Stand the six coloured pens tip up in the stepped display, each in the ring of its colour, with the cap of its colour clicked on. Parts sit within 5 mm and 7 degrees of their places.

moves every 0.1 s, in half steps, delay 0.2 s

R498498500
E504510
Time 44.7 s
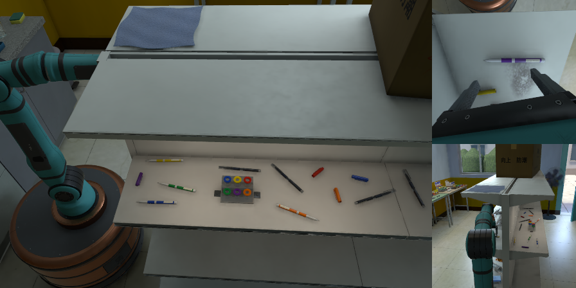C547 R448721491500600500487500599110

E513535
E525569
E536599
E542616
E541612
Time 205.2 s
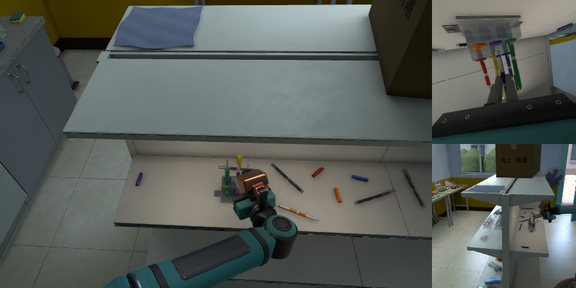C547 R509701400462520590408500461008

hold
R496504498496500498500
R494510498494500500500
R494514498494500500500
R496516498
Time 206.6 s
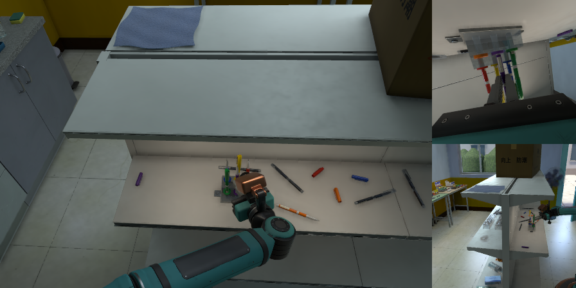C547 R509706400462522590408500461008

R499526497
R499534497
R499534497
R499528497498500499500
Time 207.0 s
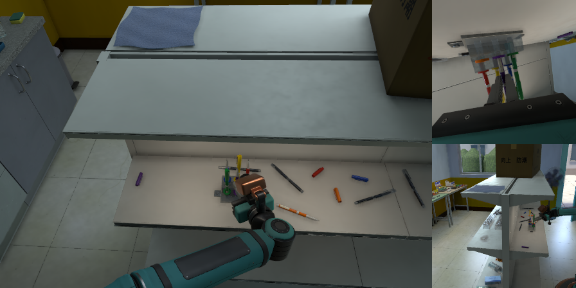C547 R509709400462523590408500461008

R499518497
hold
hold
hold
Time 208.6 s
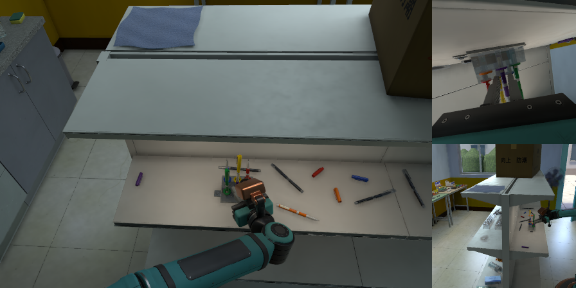C547 R509713400462523590408500461017

R469494450480488491511
R426498453464478487500
R389504464448472483500
R368514483437470483500
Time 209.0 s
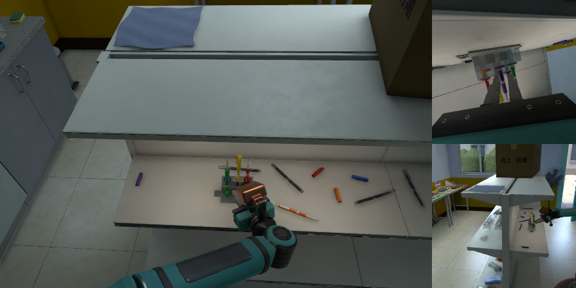C547 R507712394460529587409500458028

R367520499432474487500
R372526513432482490500
R384526524432492492500
R389526531433502492500
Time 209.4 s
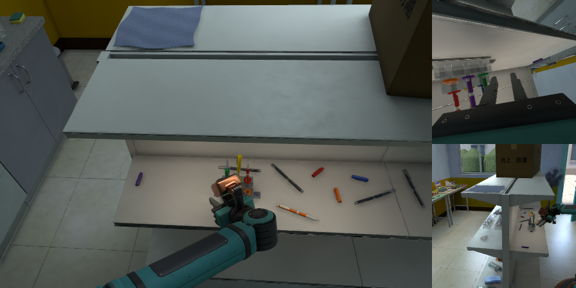C547 R487715392452558566416491446028

R393522536437510490500
R397518540445520487500
R398510540452524484500
R399504542460530481500
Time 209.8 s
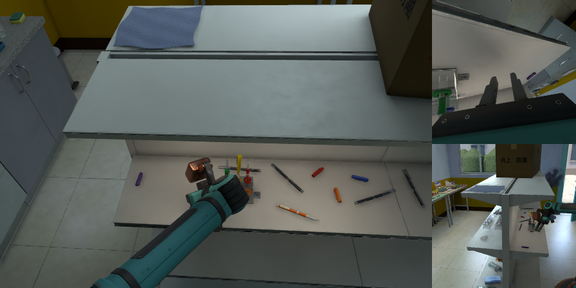C547 R470719396455580541415476453028

R399500544468534479500
R400496547475538477500
R398494549483540476500
R396492552490542475500
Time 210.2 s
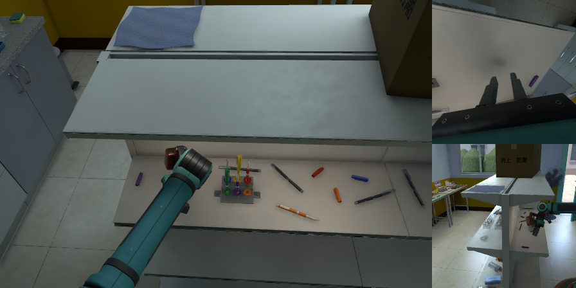C547 R454720403470591527406477473028

R394492553497542473500
R392492555503544474500
R398492555508542476500
R418500547508534484500
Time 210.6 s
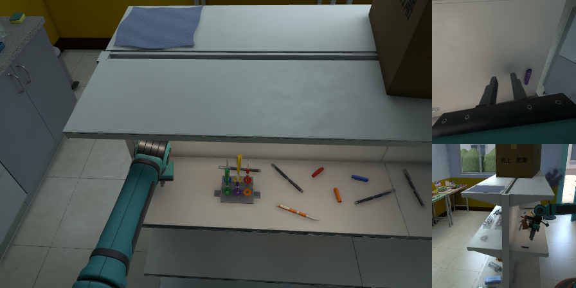C547 R438720412490596525401490496028

R442506535505524490500
R468504519
R485502506502506498500
hold
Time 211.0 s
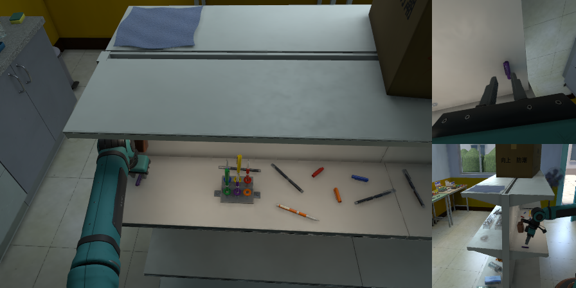C547 R426720419504596529401500514028

hold
hold
R500500498
R500506498
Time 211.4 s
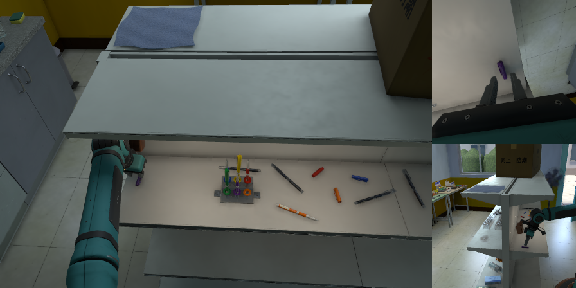C547 R425720420505595529401500516028

R502516498
R502530498500498500500
R502538498
R500534498
R499526496
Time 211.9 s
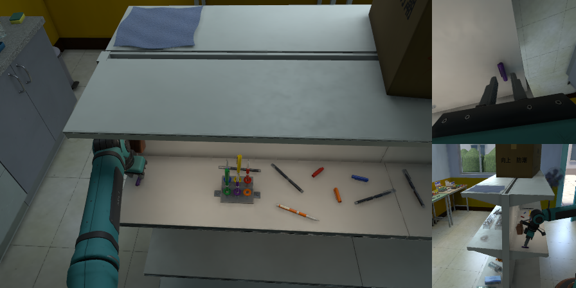C547 R425723420505595529401500516028

hold
hold
hold
R500498498500500500472
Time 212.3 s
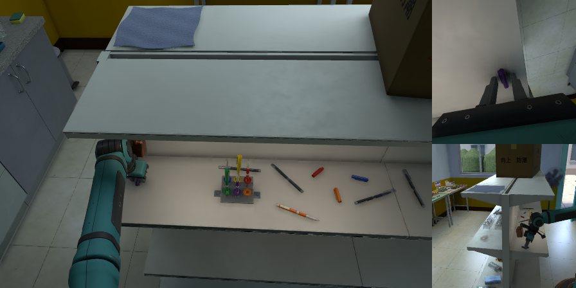C547 R425728420505595529401500515028

hold
hold
hold
hold
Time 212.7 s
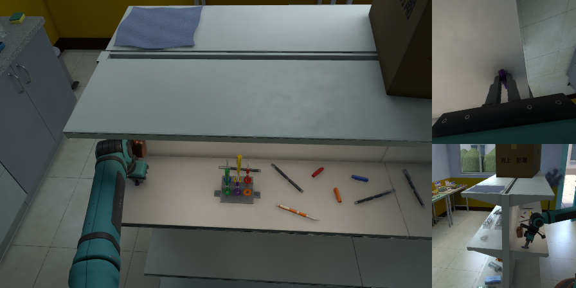C547 R425728420505595529401500515012

hold
R500486498
R501472496500502502500
R504458487498514514500
R509452478496528527500
R513456469493544544500
R517466466489556555500
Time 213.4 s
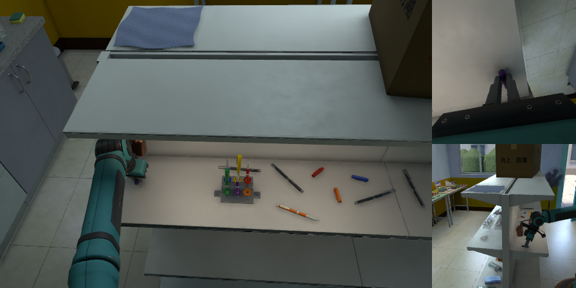C547 R425724419502596529402497518012

R521472465486564562500
R522474468481568565500
R524474472476568565500
R525474477473568565500
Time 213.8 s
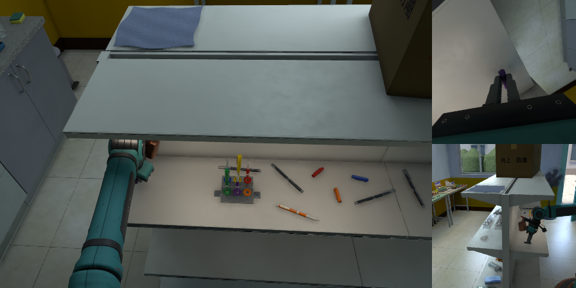C547 R428719414482595526416472547012

R529470479471566565500
R533464479471564566500
R541456477470562567500
R549448478469562569500
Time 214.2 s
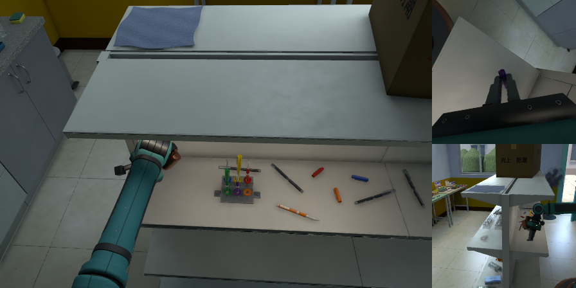C547 R432715410458588524454457577012

R561440479469560570500
R574434481469562569500
R594430479471562568500
R613428477473564565500
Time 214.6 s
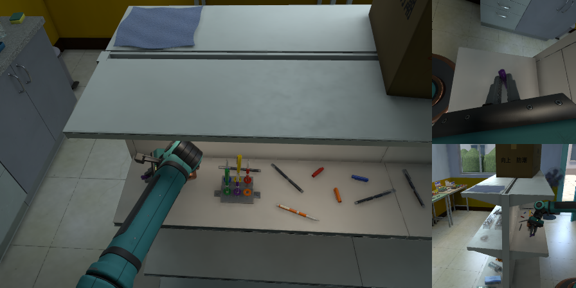C547 R440707407436572529499462593012

R634430475476566563500
R649432476481566557500
R660432478488564555500
R663430483495558555500
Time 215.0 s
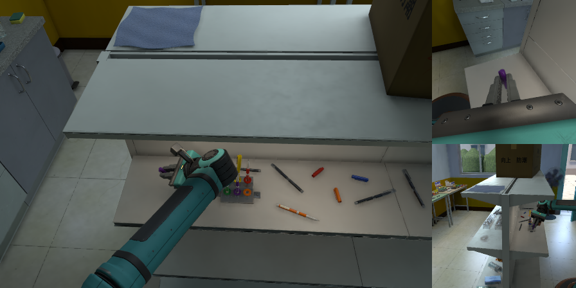C547 R458696404427552544542484589012

R666432491504548550500
R667438496512540544500
R655456495513530526500
R639478491510524507500
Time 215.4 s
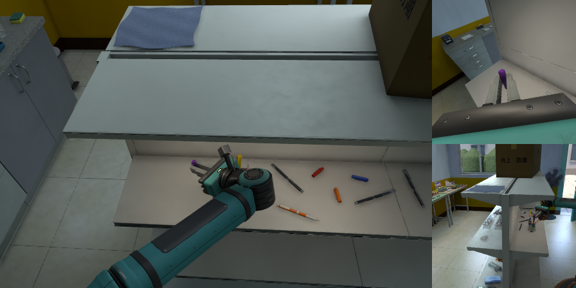C547 R484685401431532565569503572012

R601500487502516491500
R569514488499510483500
R535516492497506485500
R514510496498502490500
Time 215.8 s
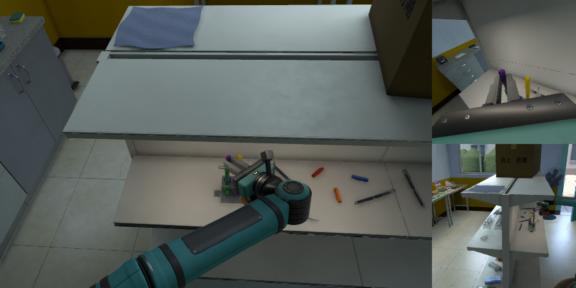C547 R505682400439525575578504563012

hold
hold
hold
hold
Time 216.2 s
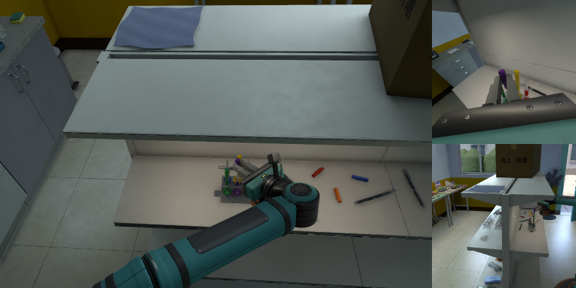C547 R508683399441529575579501561012

hold
R497498500
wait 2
R497506498501500498500
R497514498502500497500
R497522498
R498528499
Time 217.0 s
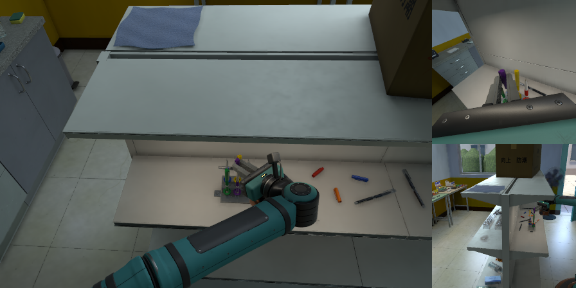C547 R508684399441529575579500561012

R498536499
R498546499
R498546499
R498542499498500499500
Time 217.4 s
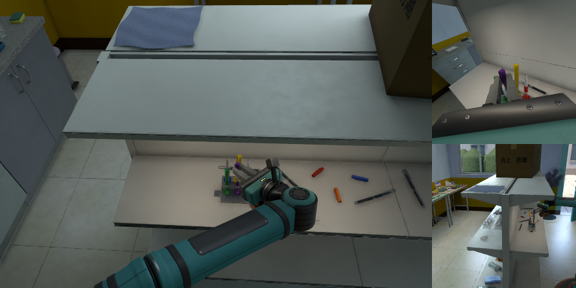C547 R508690399442529576579499561012

R497534500
R496528499497500498500
R496522502
R496518502497500498500
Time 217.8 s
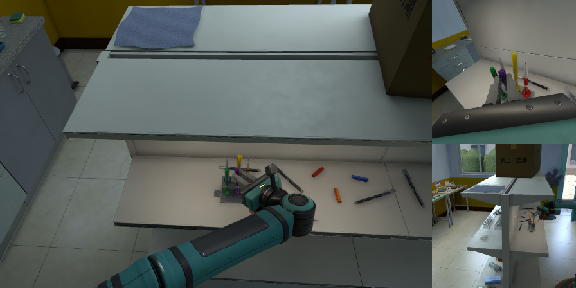C547 R508696400442530576579499561012

R496518502
hold
R499512502
R500504500496500499500
R500498500497500500500
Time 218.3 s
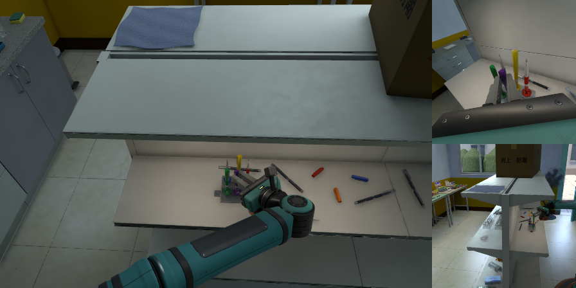C547 R508697399442529576579498561012

R498492499
hold
R497490498501500498500
hold
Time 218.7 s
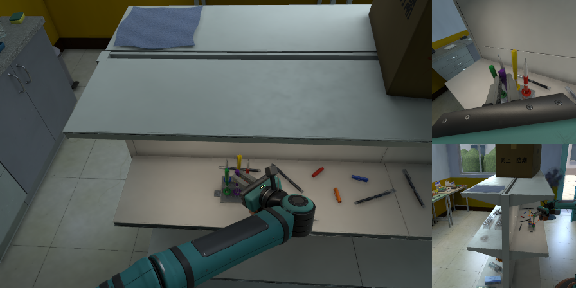C547 R508696400442530575579500561012

hold
hold
hold
R498500499
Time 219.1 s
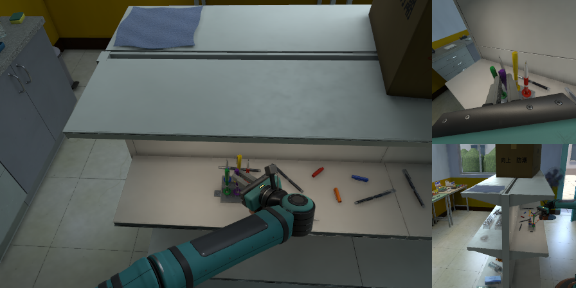C547 R508696399442530576579499561012

R500504497500500500510
R500504497500500500509
hold
hold
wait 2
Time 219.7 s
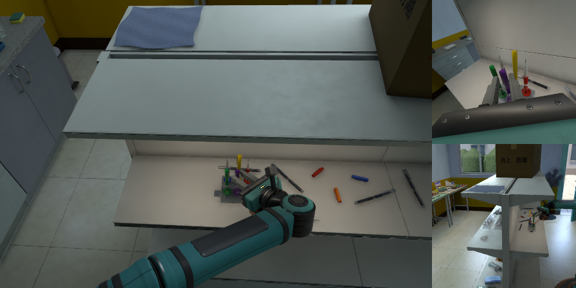C547 R508696399442530576579499561021

R503496490
R510492480500500503500
R518480474503504510500
R519466476504506518500
R509452495508508529500
R499444514512508534500
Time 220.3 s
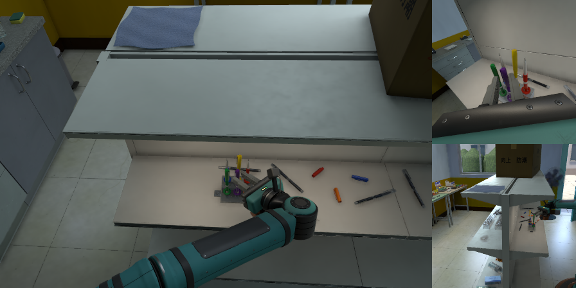C547 R510695397442528576580501561021

R490446527512504534500
R489454532508500526503
R493458537504498508500
R499460542501498488500
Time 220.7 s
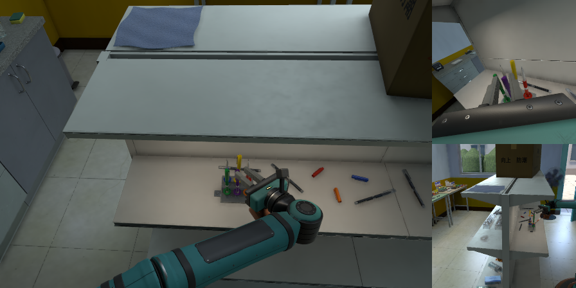C547 R511687398441514579581511558021

R498464546497498473500
R494472545493496465500
R490484537489494467500
R488492526489494474500
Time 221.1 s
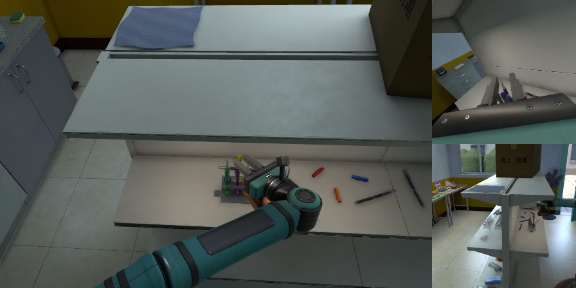C547 R510681405441517579580507559024

R490498513492496484500
hold
hold
hold
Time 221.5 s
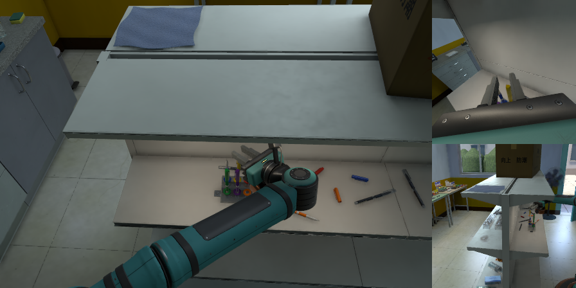C547 R509680410441529576579500561024

hold
R498508499
R500516500
R500524500
R499526502500500500494
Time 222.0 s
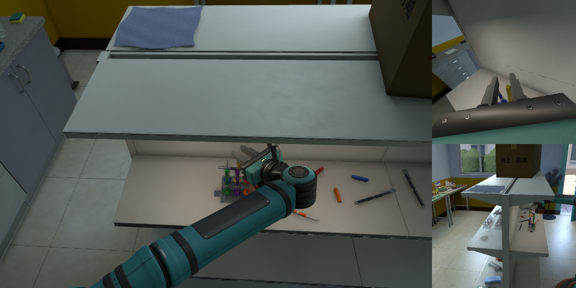C547 R509681410441529576579499561024

R496518499
R492510497498500499490
R491502495
R491500495
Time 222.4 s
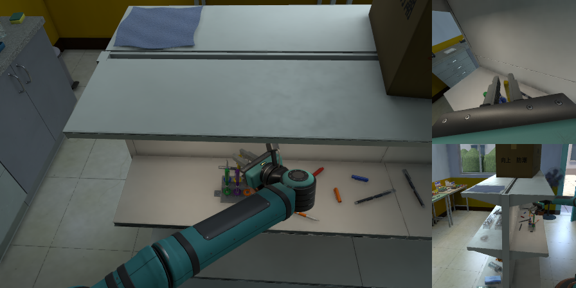C547 R509685410441529576579499561012

hold
hold
hold
R497496498501500498508
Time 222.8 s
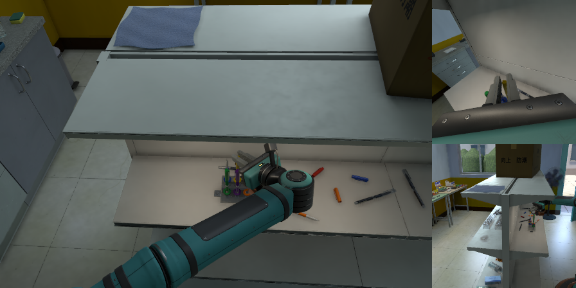C547 R508685409442530575579499561012

hold
hold
R498498499
hold
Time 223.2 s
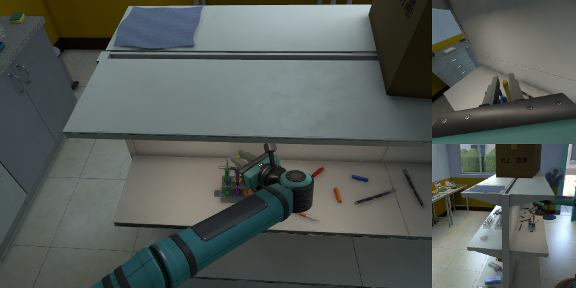C547 R508685409442530575579499561020

hold
R499486494
R506476489500500503500
R525470484500498510500
R549478483498496516508
R585500486493492515500
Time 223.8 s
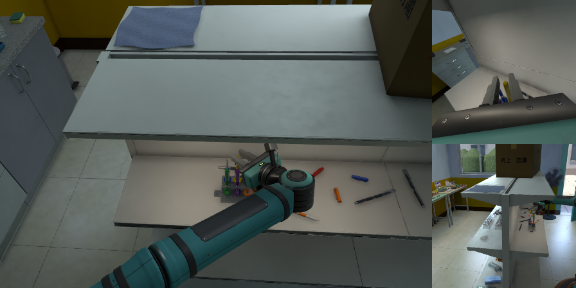C547 R509683408441529575579500562020

R616522490489488504500
R638544499483484489500
R650560506478480474500
R654570513476478463500
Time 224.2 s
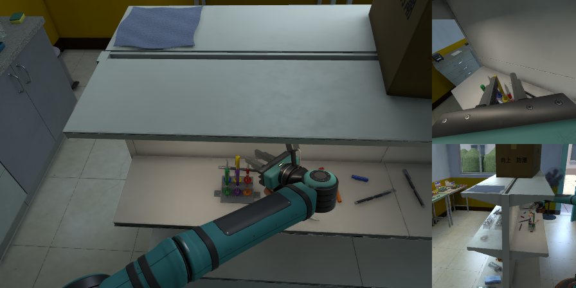C547 R525684407436531571575506565028

R656576516474476457500
R657580516475474454500
R657580518473472451500
R659578518473470449500
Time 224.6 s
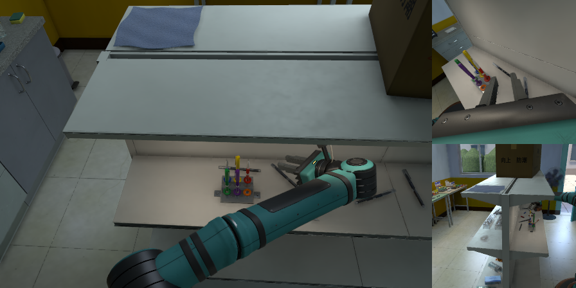C547 R550696409437553557567501574028

R662576519471470446500
R665572518470468445500
R665566517468468444500
R662558516468468445500
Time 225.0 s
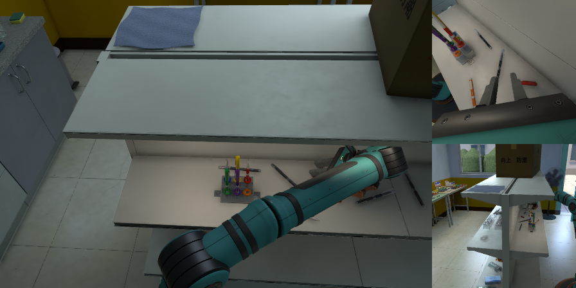C547 R576709411447576537554496584028

R654550517469472449500
R635538515474476453500
R613526513480480461500
R586514508484486467500
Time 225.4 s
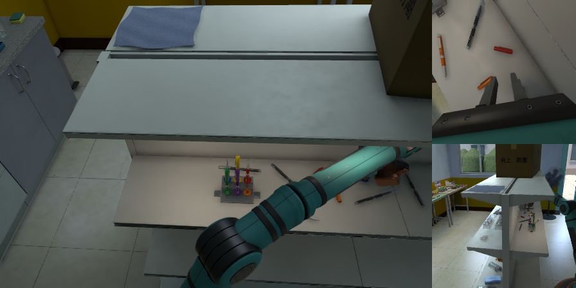C547 R601718414466593516538498592028

R562506506489490476500
R537502504494496483500
hold
hold
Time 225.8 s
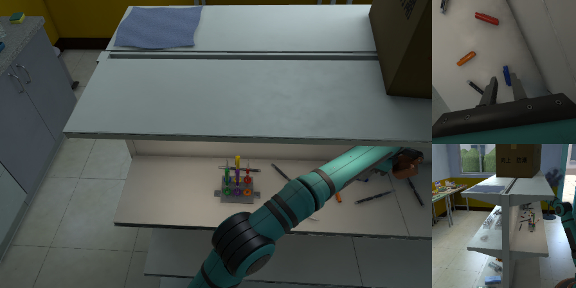C547 R613720415480598507532500595028

R498496501
R496496501500500500500
hold
hold
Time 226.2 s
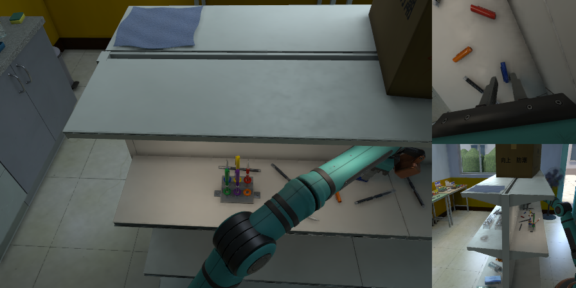C547 R614720415481598507532500595028

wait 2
R496506499
R496516499
R496530499
R496538499
R496536499
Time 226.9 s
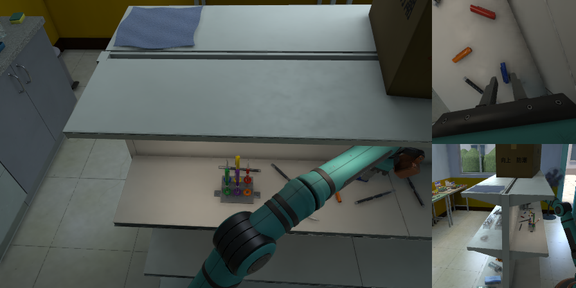C547 R614722415481598507532500595028

R496526499
R496512499
hold
hold
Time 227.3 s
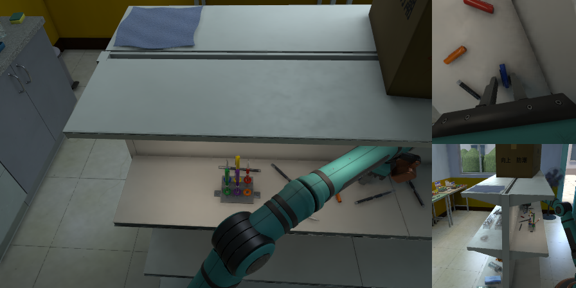C547 R613728415481598507532500595028

R498498501500500500472
hold
hold
hold
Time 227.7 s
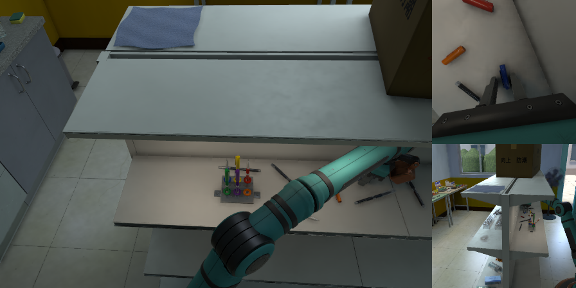C547 R613728415481598507532500595013

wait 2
R497484499
R496470495499500498500
R494458477491504491500
R488454451481506481500
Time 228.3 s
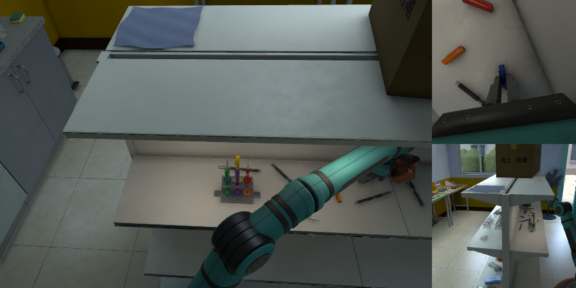C547 R614727415481598507532500595012

R483460419467510465500
R476468396455510450500
R466474385447506436500
R455476386441500426500
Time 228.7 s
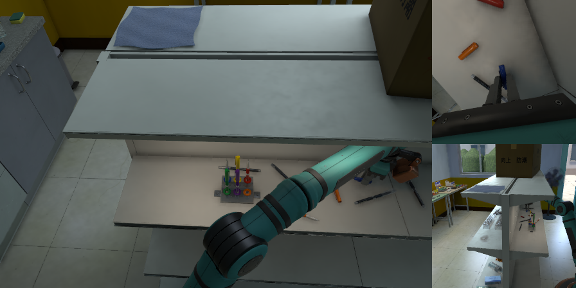C547 R612721405495600493537508593012

R439472411443490422500
R419462440448480420500
R395446477455472421500
R374428509463464422500
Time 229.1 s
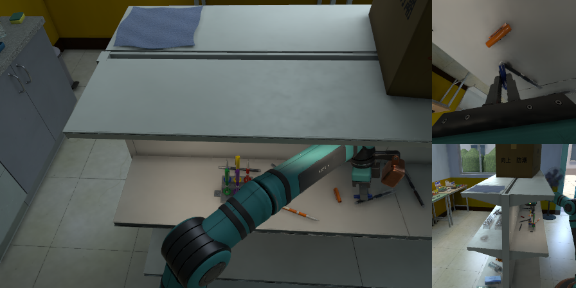C547 R604717390534587465540520589012

R361416537473462429500
R355410553480464435500
R355410563490466444500
R354410567496470451500
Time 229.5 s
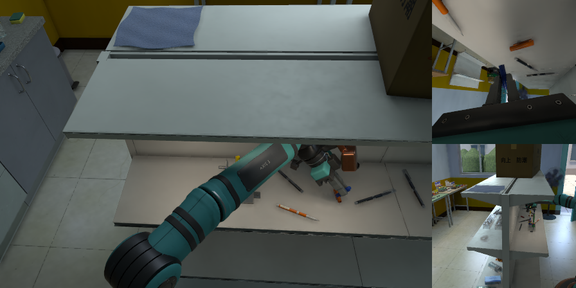C547 R583706393571559462532522592012

R351412566501472456500
R347416562503472460500
R341424557504474466500
R337432551505476468500
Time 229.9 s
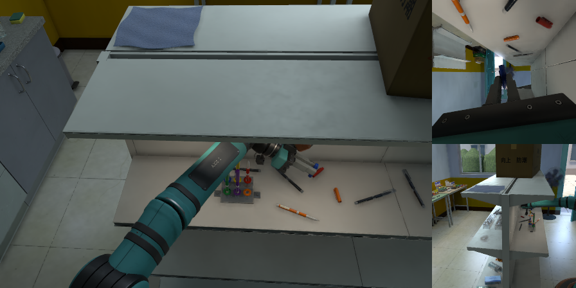C547 R560692404589537474521517596012

R331444543507480472500
R327456534508484476500
R326464524511488480500
R330468512512492484500
